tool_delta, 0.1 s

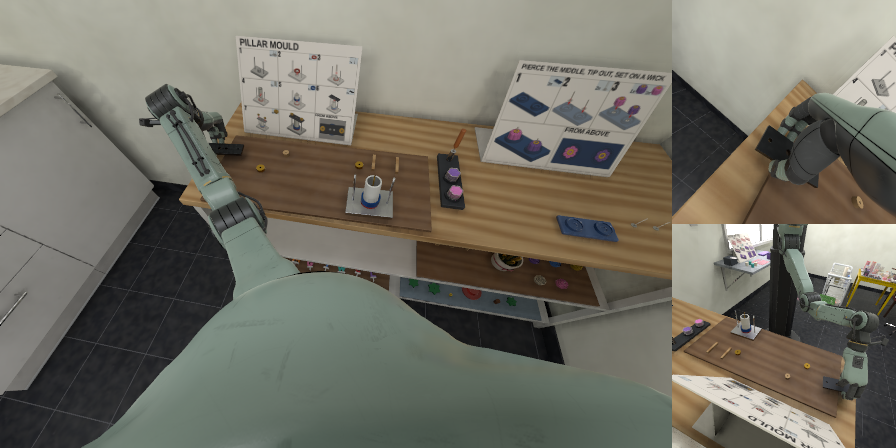R -415 579 659, -1 100 -2, 1 2 100, 44, tips 20 24 148, 31 87 150, 8 88 150, -13 52 68. Camera 629, 0 86 52, 100 0 0

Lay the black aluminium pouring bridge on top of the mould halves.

R500500496500500500485t502526494i499488497m499487497r500500500
